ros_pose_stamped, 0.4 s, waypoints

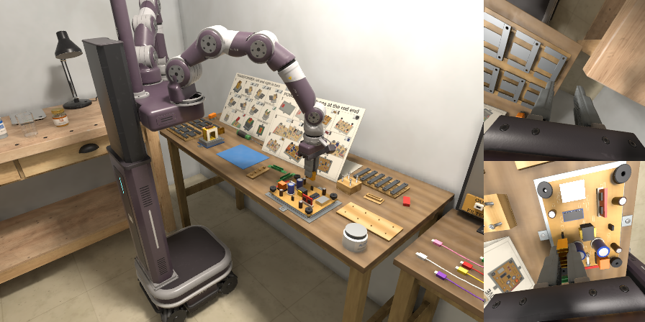R 322 -569 92, 0 2 -100, -100 -1 0, 15. L 241 419 158, -1 -1 -100, -30 95 0, 34. Base. Camera -451 -1230 678, 51 72 -47, 80 -60 -5
right_pose: {position: {x: 0.3216, y: -0.5692, z: 0.0919}, orientation: {x: -0.709, y: 0.705, z: 0.007, w: 0.005}}
right_gripper: {position: 0.0154}
left_pose: {position: {x: 0.2405, y: 0.4194, z: 0.1580}, orientation: {x: 0.153, y: -0.988, z: 0.003, w: 0.005}}
left_gripper: {position: 0.0343}
base: {forward: 0.0000, left: 0.0000, turn_left: 0.000}

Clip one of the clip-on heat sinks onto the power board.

right_pose: {position: {x: 0.3211, y: -0.5730, z: 0.0828}, orientation: {x: -0.709, y: 0.705, z: 0.003, w: 0.003}}
right_gripper: {position: 0.0003}
left_pose: {position: {x: 0.2407, y: 0.4198, z: 0.1577}, orientation: {x: 0.153, y: -0.988, z: 0.004, w: 0.005}}
base: {forward: 0.0000, left: 0.0001, turn_left: 0.000}
